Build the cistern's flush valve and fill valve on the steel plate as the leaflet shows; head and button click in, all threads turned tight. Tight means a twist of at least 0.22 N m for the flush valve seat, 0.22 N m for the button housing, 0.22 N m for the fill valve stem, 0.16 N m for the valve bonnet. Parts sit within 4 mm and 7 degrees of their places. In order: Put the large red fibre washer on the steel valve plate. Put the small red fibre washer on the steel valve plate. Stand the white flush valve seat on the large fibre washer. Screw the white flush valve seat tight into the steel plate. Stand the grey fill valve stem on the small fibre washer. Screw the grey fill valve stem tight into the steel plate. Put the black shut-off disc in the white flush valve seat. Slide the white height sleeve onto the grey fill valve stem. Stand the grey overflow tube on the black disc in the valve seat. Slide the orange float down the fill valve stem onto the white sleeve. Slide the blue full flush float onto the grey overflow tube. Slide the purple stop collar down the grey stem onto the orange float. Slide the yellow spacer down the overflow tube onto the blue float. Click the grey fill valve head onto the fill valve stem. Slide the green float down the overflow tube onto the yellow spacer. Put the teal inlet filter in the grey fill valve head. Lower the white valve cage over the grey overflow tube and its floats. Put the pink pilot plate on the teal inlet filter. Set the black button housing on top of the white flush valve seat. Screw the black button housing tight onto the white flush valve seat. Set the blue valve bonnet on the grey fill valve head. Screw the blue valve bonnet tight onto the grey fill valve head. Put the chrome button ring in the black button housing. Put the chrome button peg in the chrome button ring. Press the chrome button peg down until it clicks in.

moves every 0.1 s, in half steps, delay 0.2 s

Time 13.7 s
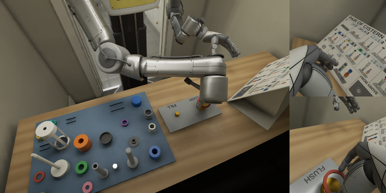C552 R559634348491599511575500566030t514519624i516583626m507548568r489546560e467581358 L592614400523546414403500474104t509510633i525388635m506387635r489387631e544610520

Rt500509498
Rt500510498
Rt500510498
Rt500510498
Rt500509498
R494502502t499509498
R492508500498500500500t499510498
R492514500496500500500t499510498
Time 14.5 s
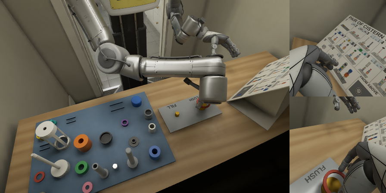C552 R558635348491599511575500566031t514519624i516583626m507548568r489546560e467581358 L592614400523546414403500474104t509510633i525388635m506387635r489387631e544610520

R494516500t499510498
R496512502t499510498
Rt499510498
R498500502t499510498
Rt499510498
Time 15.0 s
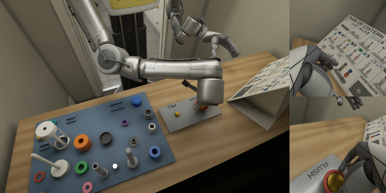C552 R558638347491599509575501566031t514519624i516583626m507548568r489546560e466583359 L592614400523546414403500474104t509510633i525388635m506387635r489387631e544610520

Rt499510498
R498502502t499510498
R498510502t499510498
R498516502t499510498
R498514502t499510498
R498510502t499510498
Rt499510498i502490497
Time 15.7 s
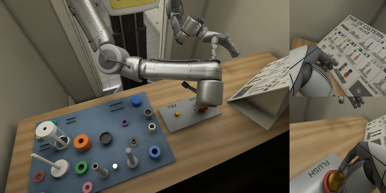C552 R558641347491599509575501566031t514519624i516583626m507548568r489546560e467583359 L592614400523546414403500474104t509510633i525388635m506387635r489387631e544610520

Rt499510498
Rt499510498
Rt499510499i501490498
Rt499505499i500495499
Rt500500499i499500500
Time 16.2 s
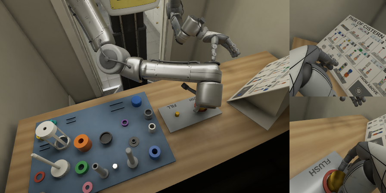C552 R558642347491599509575501566031t514519624i517583625m507548568r489546560e467583360 L592614400523546414403500474104t509510633i525388635m506387635r489387631e544610520

Rt500499501i500501501
hold
Rt500498502i501502502
Ri500502502
Rt500499501
Rt500499501
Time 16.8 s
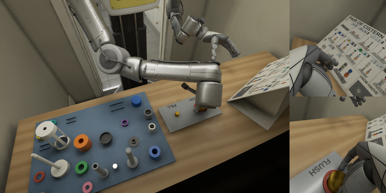C552 R558642347491599509575501566034t514517626i517586628m507548568r489546560e467583360 L592614400523546414403500474104t509510633i525388635m506387635r489387631e544610520

R496484500t500499501
R496458500
R484434493500506500500i500501500m500499504r500499503
R463424483500514498500t500499500m500500506r500499506
R431434467500520498500t500498500m500500506r500499506
R404450450500522498500i500501500m500500507r500499506e397512466
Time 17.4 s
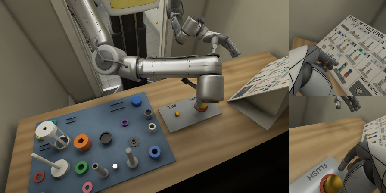C552 R555631346492599509578501563035t514516627i516586628m507547572r489545563e461583356 L592614400523546414403500474104t509510633i525388635m506387635r489387631e544610520

R386468442500522500500r500499505e385508468
R380476439500522500500m500499504r500499504
R378478439500522500500r500499502
R378478439500522500500
R378476439500524500500m500500501
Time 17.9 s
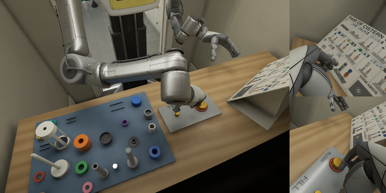C552 R528622332495600509589500546037t513514627i516587628m507547579r489544571e432586350 L592614400523546414403500474104t509510633i525388635m506387635r489387631e544610520

R378476439500526500500
R380472441498526500500
R380470443498528500500
R382466446498530500500
R384462446498534502500
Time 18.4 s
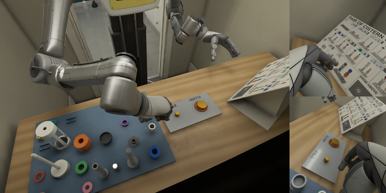C552 R498615316498600508597500525037t513514627i516587628m507547580r489543571e405585351 L592614400523546414403500474104t509510633i525388635m506387635r489387631e544610520

R384458446498536502500
R384458448498538502500e423480523
R384460450496538500500
R384464452496538500500
R380472453496536502500
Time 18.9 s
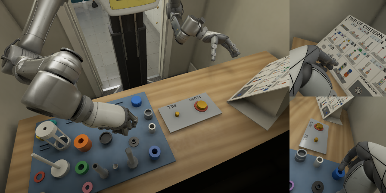C552 R468605302501600506600500493037t513514627i516587628m507547580r489543571e383580357 L592614400523546414403500474104t509510633i525388635m506387635r489387631e544610520

R378480453498534502500
R378486453498534502500
R378494455496532502500
R376500457496530504500
R375506459498528502500e461488531
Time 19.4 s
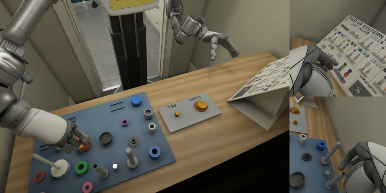C552 R436601289502600503593499463037t513514627i516587628m507547580r489543571e366574365 L592614400523546414403500474104t509510633i525388635m506387635r489387631e544610520

R379520461498528502500e471496529
R385540464498526502500
R401564468498522504500
R423588475498516504500
R449602484498512502500
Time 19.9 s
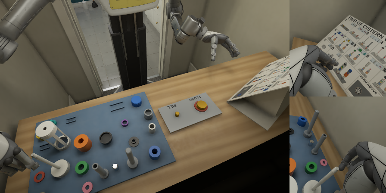C552 R406609279501600501581500442037t513514627i516587628m507547580r489543571e359573373 L592614400523546414403500474104t509510633i525388635m506387635r489387631e544610520

R472602493498506502500
R488588498498504502500
R498572500
R502548502498500502500
R502522504
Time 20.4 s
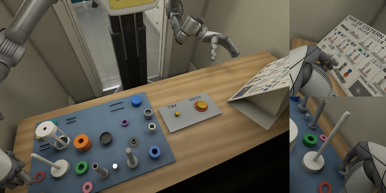C552 R398632276501600501578500437037t513514627i516587628m507547580r489543571e363581375 L592614400523546414403500474104t509510633i525388635m506387635r489387631e544610520

hold
hold
hold
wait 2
R506496502
hold
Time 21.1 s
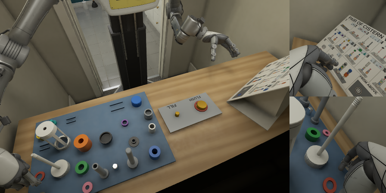C552 R398635276500600500578500437037t513514627i516587628m507547580r489543571e363582376 L592614400523546414403500474104t509510633i525388635m506387635r489387631e544610520

hold
hold
R504508500t501503497i500497497
R506520500t501505495i500495495
R506528500i500495496
R504528502i500497498
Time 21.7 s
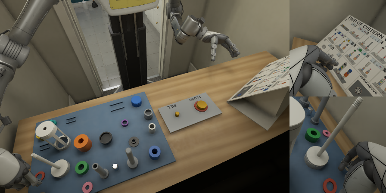C552 R398636276500600500578500437035t513515626i516586627m507547580r489543571e364582375 L592614400523546414403500474104t509510633i525388635m506387635r489387631e544610520

R502526502t500501500
R500524504t500501500i500499500
R502514502t499499503i500499500
Rt500503501i501495499m500500499r500500499
Rt500502499i500500501m500501500r500500501
